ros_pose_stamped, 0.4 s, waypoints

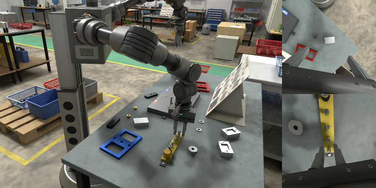R 497 -467 884, 0 0 -100, -95 31 0, 26. L 585 271 1125, 0 0 -100, 0 100 0, 110. Base. Camera 309 -1200 1422, 2 90 -44, 100 0 3
right_pose: {position: {x: 0.4970, y: -0.4674, z: 0.8840}, orientation: {x: 0.587, y: -0.810, z: 0.000, w: 0.001}}
right_gripper: {position: 0.0256}
left_pose: {position: {x: 0.5851, y: 0.2711, z: 1.1247}, orientation: {x: 0.000, y: -1.000, z: 0.000, w: 0.000}}
left_gripper: {position: 0.1100}
base: {forward: 0.0000, left: 0.0000, turn_left: 0.000}

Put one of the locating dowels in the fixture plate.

right_pose: {position: {x: 0.4968, y: -0.4676, z: 0.8841}, orientation: {x: 0.586, y: -0.810, z: 0.001, w: -0.001}}
right_gripper: {position: 0.0000}
left_pose: {position: {x: 0.5851, y: 0.2708, z: 1.1247}, orientation: {x: 0.000, y: -1.000, z: 0.000, w: 0.000}}
base: {forward: 0.0002, left: 0.0000, turn_left: 0.001}
